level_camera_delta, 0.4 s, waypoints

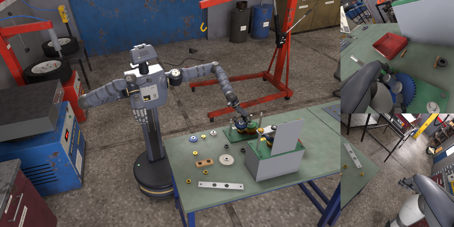R -231 820 1090, 0 100 0, 33 0 -94, 96, tips 15 -12 123, 21 106 124, 4 106 125, -13 107 122, -28 104 102. L 407 1134 1323, -11 97 -22, -92 -2 40, 18, tips 16 -24 108, 17 -69 108, 6 -45 63, -10 -42 56, -22 -42 51. Base. Camera 1230, -5 60 80, 100 9 0

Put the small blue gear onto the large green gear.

R500500500 L493445503500500500504t500502499i499496499m500501511r500501508l501503506 B500500500
